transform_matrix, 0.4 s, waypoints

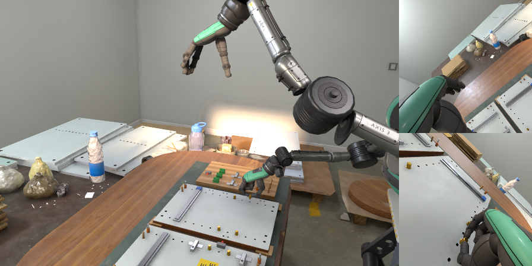R 523 -145 230, 6 2 -100, 96 27 6, 0, tips 18 35 106, 19 56 108, 7 44 65, -10 42 58, -22 41 52. L 598 142 768, 0 0 -100, -100 0 0, 96, tips 15 12 123, 21 -106 124, 4 -106 125, -13 -107 122, -28 -104 102. Base. Camera 247 919 884, 41 -85 -33, -90 -44 2
right matrix: -0.269 0.961 0.061 0.523 0.963 0.269 0.017 -0.145 0.000 0.064 -0.998 0.230; gripper: 0.000; thumb: 0.018 0.035 0.106; index: 0.019 0.056 0.108; middle: 0.007 0.044 0.065; ring: -0.010 0.042 0.058; little: -0.022 0.041 0.052
left matrix: 0.001 -1.000 -0.004 0.598 -1.000 -0.001 0.000 0.142 0.000 0.004 -1.000 0.768; gripper: 0.096; thumb: 0.015 0.012 0.123; index: 0.021 -0.106 0.124; middle: 0.004 -0.106 0.125; ring: -0.013 -0.107 0.122; little: -0.028 -0.104 0.102
base: 0.000 0.000 0.000

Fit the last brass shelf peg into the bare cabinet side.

right matrix: -0.272 0.960 0.061 0.524 0.962 0.271 0.015 -0.146 -0.002 0.063 -0.998 0.224; gripper: 0.001; thumb: 0.018 0.039 0.105; index: 0.019 0.052 0.106; middle: 0.007 0.045 0.065; ring: -0.011 0.042 0.058; little: -0.021 0.041 0.053
left matrix: 0.002 -1.000 -0.004 0.597 -1.000 -0.002 0.000 0.143 0.000 0.004 -1.000 0.768
